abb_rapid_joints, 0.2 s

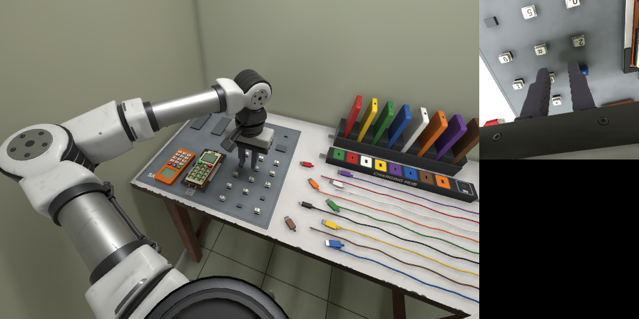R joints -40 99 84 118 79 91 138, 641 -144 52, 0 0 -100, 60 80 0, 22. Torso joints 524. Base. Camera 247 -20 513, 66 -17 -74, -25 -97 0
MoveAbsJ [-39.9,99.5,84.3,117.8,79.0,90.8,138.2], vmax, fine, tool0;
g_MoveTo 22.5;
Set_torso [524.2];
Set_base [0.0,0.0,0.0];

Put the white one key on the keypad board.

MoveAbsJ [-33.0,99.8,85.2,117.5,79.0,89.6,131.5], vmax, fine, tool0;
Set_base [0.1,-0.1,0.0];
